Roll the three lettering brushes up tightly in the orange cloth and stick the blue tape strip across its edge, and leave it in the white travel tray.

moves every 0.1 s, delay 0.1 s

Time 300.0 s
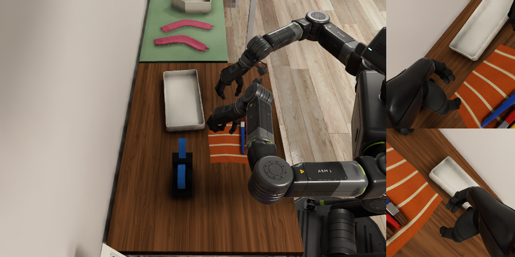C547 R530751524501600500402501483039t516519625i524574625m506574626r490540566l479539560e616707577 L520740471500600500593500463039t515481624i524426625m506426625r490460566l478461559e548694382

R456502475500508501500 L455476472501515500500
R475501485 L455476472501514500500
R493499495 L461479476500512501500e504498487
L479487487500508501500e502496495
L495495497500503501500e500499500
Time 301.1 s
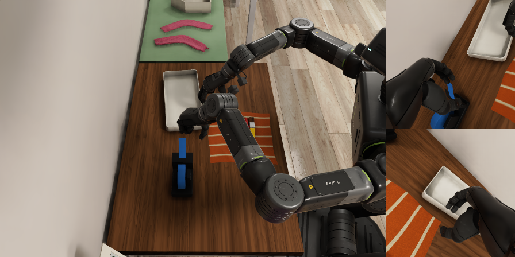C547 R518752518500600500401500489039t516519625i524574625m506574626r490540566l479539560e605708570 L500730458500600500582501443039t515481624i524426625m506426625r490460566l478461559e551693372

B487470522
B482458531
B479450537
B478447539
B478449538
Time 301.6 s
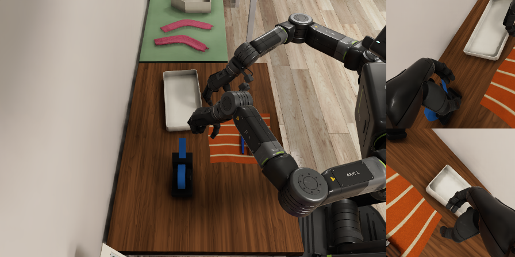C547 R524751521500600500402500479039t516519625i524574625m506574626r490540566l479539560e605708583 L513729460499600500588501452039t515481624i524426625m506426625r490460566l478461559e575693380

B481456533
B486466526
B491478516
hold
hold
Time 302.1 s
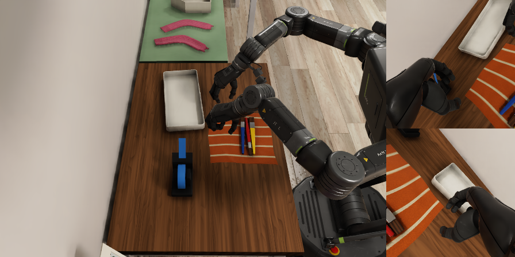C547 R530752525500600499405500470039t516519625i524574625m506574626r490540566l479539560e604708592 L524729463499600500592501461039t515481624i524426625m506426625r490460566l478461559e591693388

hold
hold
R503498503500501500500
hold
R501499500
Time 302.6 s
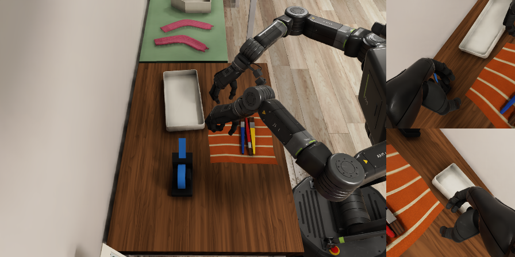C547 R529752524500600500404500471039t516519625i524574625m506574626r490540566l479539560e604708592 L523729462499600500592501461039t515481624i524426625m506426625r490460566l478461559e591693388

hold
hold
hold
R497504496t499503500i500499500m500498500 L500518499m500501500
R493510492500499500500t500505499i500498500m500498499 L498537498500499500500
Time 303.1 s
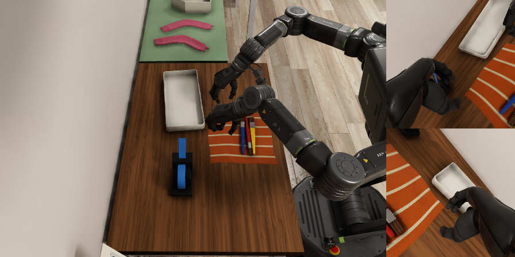C547 R529752524500600500404500471039t516519625i524574625m506573626r490540566l479539560e604708591 L523730462499600500592501461039t515481624i524426625m506426625r490460566l478461559e590694387

R491513490t500514497i499493499m500493498r500500498l500501498 L497548496t501489498i500505499m500505498r500500499l501500499
R490512490t500503500i500499500m500499500r500500501l501500500 L497546496500499500500t500499500i500502500m500502500r500500501l501500500e499520498
R491511490500499501500t500510498i500496499m500495499r500500499l501500499 L499545497500499500500t500495500i500502500m500503500r500500501e499519500
R493512491t500495501i500501500m500501501r500500501l500500501 L499542498t501482496i499509499m499509498r500500498l500500499e499519501
R495512494 L499532499t500498500i500501500m500501500r499500500l500500501
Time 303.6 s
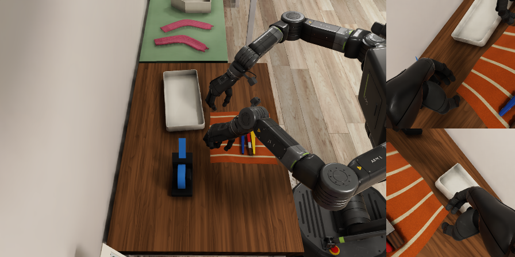C547 R524759519500600500405500469024t515530623i524569625m506568624r490540566l479539559e600711585 L521755461500600500593500462031t515476624i524429625m506430625r490460566l479461559e590705386

R497513497i500501501 L499522500t501487497i499508499m500507498r500500498l500500499
R498511499 L499514501t499511503i501496501m500495502r500500501l500500501
R499511499t500502500i500499500m500497500 L500511500t499504502i501500501m500500501
R501506500t500505500i500495500m500495500 L501507500t499503502i501502501m500502502
R503501501i500495500m500495500 L502502499t500497500m500504500
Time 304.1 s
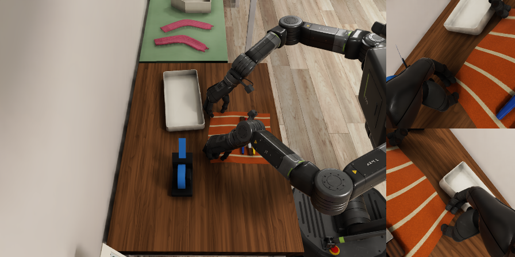C547 R522765517500600500405500469028t515525624i523569625m506568625r490540566l478539560e599714584 L520765461500600500593500462024t515472624i524433625m506433625r490460566l479461559e590710387

R504500501t500504500i500495500m500495500 L504501499t500495500i500505500m500505500
R503500501t500504500i500494500m500495500 L504501498t500496500i500506500m500505500
R503501502i500494500m500495500 L504501498t500497500i500506500
R504501502t500504500i500494500m500495500 L504501498t500496500i499507499m500505500
R504501502t499504500i500493499m500495500 L504501498t500496500i499508499m500505500
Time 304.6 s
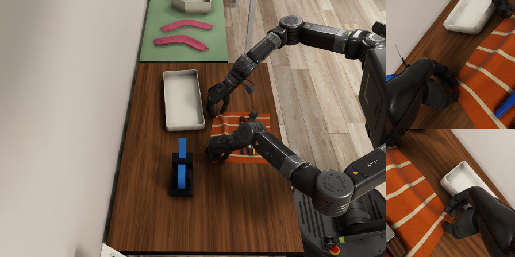C547 R523765517499600500405499469015t516531624i524563626m506560625r490540566l478539560e600715585 L522765460499600501593501462012t515466624i525439626m506440625r490460566l479461559e590710386

R504501502t499504500i499492499m500495500 L504501497i499508499m500505500
R504501502t500504500i499492499m500495500 L504501497t500496500m500505500
R504501502t500504500i499493500m500495500 Lt500496500i499506500m500505500
R503501502t500504500i500493500m500495500 L503501498t500495500i500506500m500506500
R503500502501500500500t500504500i499493499m500494500 L503500498499499500500t499495500i500507499m500501500
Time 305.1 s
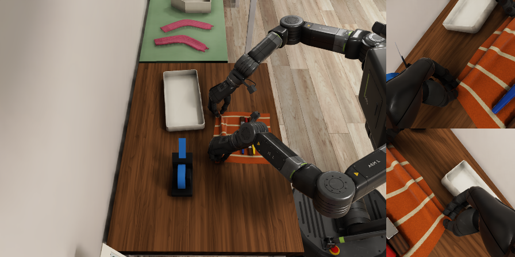C547 R525765518499600500405499469002t515537624i524556627m506553626r490540566l478539560e600715586 L523765460499600501593501462000t516462625i524446626m506446626r490460566l479461559e591710385

R506495501501500505500t500505500i499491498m500494500 L505495499500499505500t500494500
R509489500501500511500t500506500 L509489499500500511500t500494499i499505498
R511484498500500514500t500508500 L511484500500500514500t500494499
R511484497500500513500t501513496i498495498m499493496e508498510 L511484501500500513500t501490496i498506498m499506497
R507490498500500508500t503531486i495487494m498485490r500500497l501500498 L507490501500500508500t504473487i495512494m499514492r500500498l500500498
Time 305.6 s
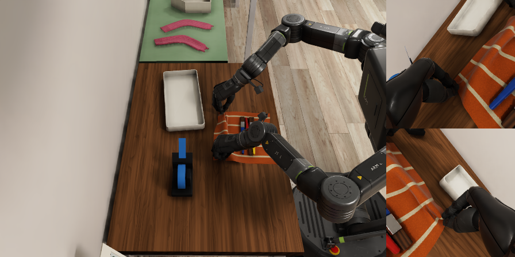C547 R528761518484599500406485469000t515538627i524548625m507550627r490540566l478539560e604715591 L526761460484599500592515463000t514458625i524453625m506446626r490460566l479461559e594710380

Rt506548474i492481490m496478485 Lt507460476i492519490m498521488r500500497l501500497
R500499500t508551470i492480488m496476483r500500497l501500497 L500499501t503482492i497506497m499508496
Ri492482490m497477484r500500497l501500497 Lt501490496i497500499m497505498r500500497l501499497
Rt506546472r500500497 Lt502488495i497502499m499507497l500499498
Rt506544472r500500497l501500498 Lt504471485i495512494m498515492r500500497l500500498
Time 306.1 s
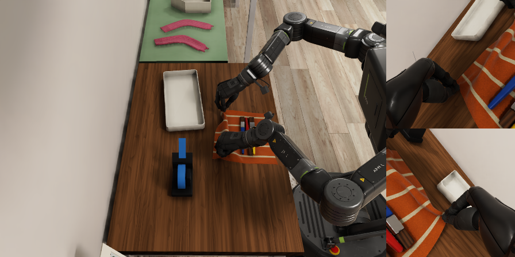C547 R528759517480598500407481469000t516545625i524545624m506550626r490540562l479539556e605714592 L526759460480598500591519463000t514455624i524452625m507448625r490460562l479460556e594710380

Rr500500497l500500498 Lt505473486i496512494m498514492r500500497l500500498
R502498500l500500498 Lt504484492i499508496m498509495l500499498
Rr500501497l500500498 L501499500t504491495i502504498m498506497r500499497l500499498
Rl500501498 Lt502498498i500499500m498502499r500499497l500499498
Lt502502499i500498501m501500500l500499498
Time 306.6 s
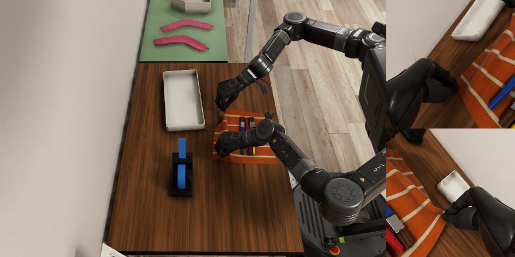C547 R529759517480598500407481469000t516545625i524545624m506550627r490540558l479539553e605714592 L526759460480598500591519463000t514453622i525452625m504448625r490459558l478459553e594710380

Rr500501499l500501499 Lm501500500r499499499l500499499
Rl500501499 Lr499499501l500500501
Rr499501499 Lr500499502l501501502
Rr499501499l500501499 Lt501499500r500500503l501501503
Rr499501499
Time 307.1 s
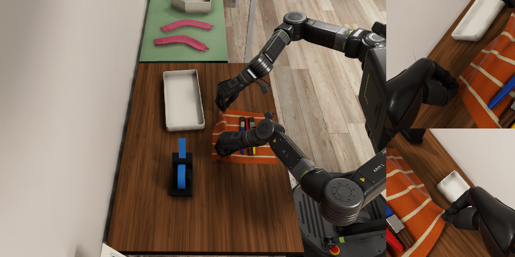C547 R529759517480598500407481469000t516546624i524545624m506550627r490542556l478541551e605714592 L526759460480598500591519463000t515456622i525449626m505448625r490458558l478459553e594710380

Rr500502499 Lm500501500
hold
Rr500501500
Li500501500
hold
Lt501498500m500502499
Li499502499
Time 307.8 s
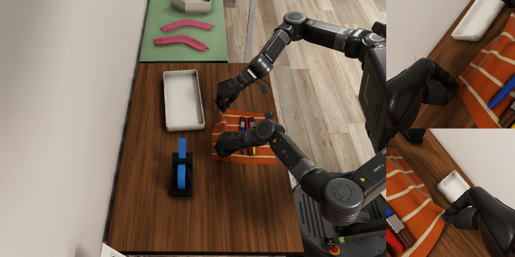C547 R529759517480598500407481469000t516546624i524545624m506550627r490543556l478542551e605714592 L526759460480598500591519463000t515456623i525449626m505448625r490458560l479459554e594710380

hold
Lt502498499
Lm501502499
hold
hold
Lt501498500
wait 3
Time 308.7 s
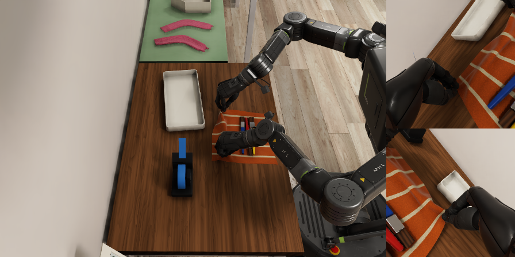C547 R529759517480598500407481469000t516546624i524545624m506550627r490543556l478542551e605714592 L526759460480598500591519463000t516456623i525449626m506449625r490458560l479459554e594710380

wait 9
R501499500500500501500 L499499502501497498500t501500500i500500499m500500499r500500501l500500501
L497500504501495496500t501509501i501493501m500492501r500501503l501501502
L496500505501494495500t501518501i501484501m500484501r500501505l501502503e492495512
L496500504500493495500t500520501i501483501m500483501l500502503
L496499504500493495500i500487500m500488500r500501503l500501502
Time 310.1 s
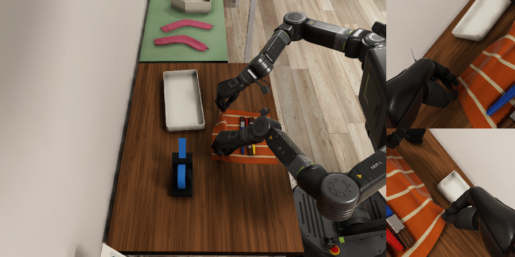C547 R529759517479598500407480469000t516546624i524545624m506550627r490543556l478542551e605714592 L525760462486599500595513471020t517471624i526436626m507435626r490460564l479461557e592709384

L496500504500493495500i498493499r500500502l500500502
L496500504501494495500
L496501504501494494500
L496501503500493494500t499500501i499500500
L497501503500494495500t499499500
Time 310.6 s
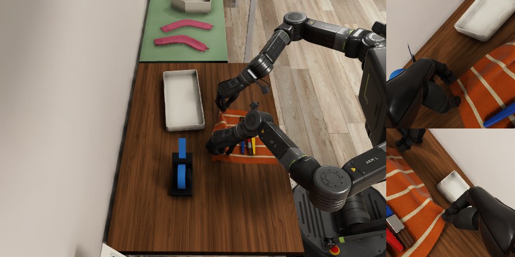C547 R529759517479598500407480469000t516546624i524545624m506550627r490543556l478542551e605714592 L523761464497600500599503483033t516477624i524429625m507430626r490460566l479461559e588708390

L499504502
L500508501
L501511500500499500500
L501510500t500498500i500503500m500504500
L502505500t500496500i500506500m500506500
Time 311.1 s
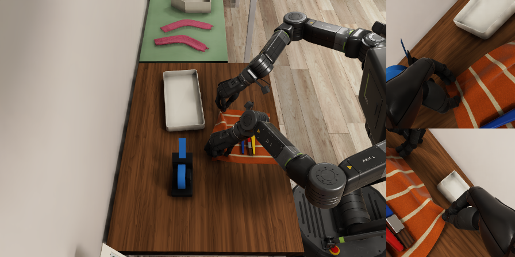C547 R529759517479598500407480469000t516546624i524545624m506550627r490543556l478542551e605714592 L522765465500600500599500487031t515476624i524430626m507430626r490460566l479461559e587711392

L503501499t500496500
L504501499t500496500i500506500m500506500
L504501499t500496500i500506500m500506500
L504501499t500496500i500506500m500506500
L504501499t500496500i500506500m500506500
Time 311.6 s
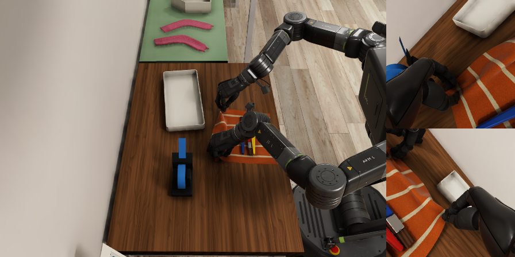C547 R529759517479598500407480469000t516546624i524545624m506550627r490543556l478542551e605714592 L523765465499600500599501487015t515470624i524439626m507440626r490460566l479461559e587711392

L504501499t500496500i500506500m500506500
L505501499t500496500i500506500m500506500
L505501499t500496500i500506500m500506500
L504501499t499496500i500506499m500506499
L503501499t499496500i500506499m500506500
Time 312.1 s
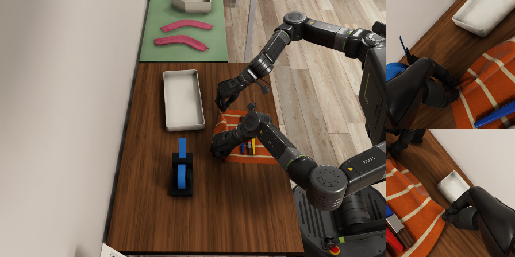C547 R529759517479598500407480469000t516546624i524545624m506550627r490543556l478542551e605714592 L525765464499600500599501487000t516464624i524449626m507449625r490460566l479461559e588711391

L503500499500501501500t499495500i500505499
L505495497500504506500t500495500
L507490495500507511500t500493499
L508486494499509514500t500494499m499503498e510496481
L508486495499509513500t502479492i497509496m498511494r500500498l500499499
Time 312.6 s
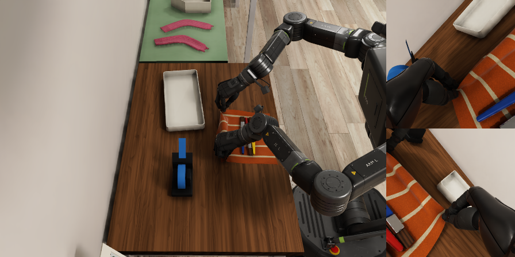C547 R529759517479598500407480469000t516546624i524545624m506550627r490543556l478542551e605714592 L526762463486599500597514478000t515463626i524451625m507451627r490460566l479461559e591710385

L505490497500506508500t504464482i493517492m497518489r500500497l500500498
Lt507453471i491522487m496524483l501500497
Lt506455472i490522488r500500497l501499497
Lr500500497l501499497
L501499500m496523484
